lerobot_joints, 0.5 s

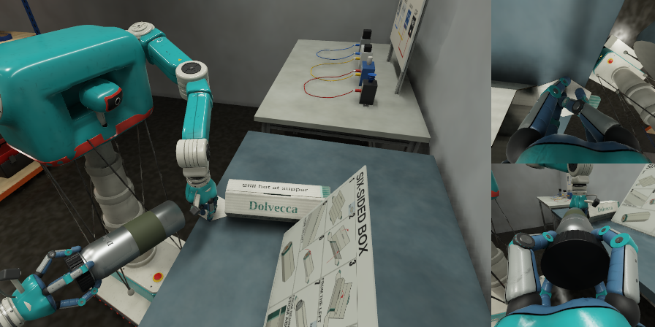R joints 9 53 -12 79 143 -77 37, 421 -337 885, 20 98 -5, 68 -18 -71, 66, tips 0 -39 122, 41 0 122, 0 41 122, -37 0 122. L joints 85 1 -83 44 -93 78 -46, 508 -41 820, 1 4 -100, -26 -96 -4, 0, tips 0 -21 112, 14 0 129, 0 -24 130, -14 0 130. Torso joints 427. Base. Camera 909 -472 1430, -42 68 -60, 86 51 -2
{"right_j1.pos": 9.4, "right_j2.pos": 52.8, "right_j3.pos": -11.6, "right_j4.pos": 78.7, "right_j5.pos": 143.1, "right_j6.pos": -77.3, "right_j7.pos": 36.9, "right_grip.pos": 53, "right_thumb_x.pos": 0.0, "right_thumb_y.pos": -38.7, "right_thumb_z.pos": 122.1, "right_index_x.pos": 41.4, "right_index_y.pos": 0.0, "right_index_z.pos": 122.0, "right_middle_x.pos": 0.0, "right_middle_y.pos": 41.0, "right_middle_z.pos": 121.8, "right_ring_x.pos": -37.1, "right_ring_y.pos": 0.0, "right_ring_z.pos": 122.2, "left_j1.pos": 85.5, "left_j2.pos": 1.4, "left_j3.pos": -83.4, "left_j4.pos": 44.1, "left_j5.pos": -93.0, "left_j6.pos": 78.5, "left_j7.pos": -45.9, "left_grip.pos": 0, "left_thumb_x.pos": 0.0, "left_thumb_y.pos": -21.1, "left_thumb_z.pos": 111.8, "left_index_x.pos": 14.4, "left_index_y.pos": 0.0, "left_index_z.pos": 129.4, "left_middle_x.pos": 0.0, "left_middle_y.pos": -24.3, "left_middle_z.pos": 130.1, "left_ring_x.pos": -13.9, "left_ring_y.pos": 0.0, "left_ring_z.pos": 129.5, "t1.pos": 427.2, "forward.pos": 0.0, "left.pos": 0.0, "turn_left.pos": 0.0}

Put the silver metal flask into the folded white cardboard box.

{"right_j1.pos": 9.5, "right_j2.pos": 52.5, "right_j3.pos": -11.5, "right_j4.pos": 78.4, "right_j5.pos": 143.4, "right_j6.pos": -77.6, "right_j7.pos": 36.7, "right_grip.pos": 41, "right_thumb_x.pos": 0.0, "right_thumb_y.pos": -13.3, "right_thumb_z.pos": 114.2, "right_index_x.pos": 4.9, "right_index_y.pos": -3.0, "right_index_z.pos": 109.1, "right_middle_x.pos": 1.0, "right_middle_y.pos": 4.0, "right_middle_z.pos": 108.8, "right_ring_x.pos": -3.2, "right_ring_y.pos": -3.0, "right_ring_z.pos": 109.1, "left_j1.pos": 85.5, "left_j2.pos": -0.3, "left_j3.pos": -83.3, "left_j4.pos": 41.3, "left_j5.pos": -92.8, "left_j6.pos": 78.5, "left_j7.pos": -43.6, "left_grip.pos": 0, "left_thumb_x.pos": 0.0, "left_thumb_y.pos": -23.2, "left_thumb_z.pos": 109.8, "left_index_x.pos": 24.2, "left_index_y.pos": 0.0, "left_index_z.pos": 131.8, "left_middle_x.pos": 0.0, "left_middle_y.pos": -21.3, "left_middle_z.pos": 130.0, "left_ring_x.pos": -18.8, "left_ring_y.pos": 0.0, "left_ring_z.pos": 130.5, "t1.pos": 427.1, "forward.pos": 0.1, "left.pos": 0.0, "turn_left.pos": 0.0}
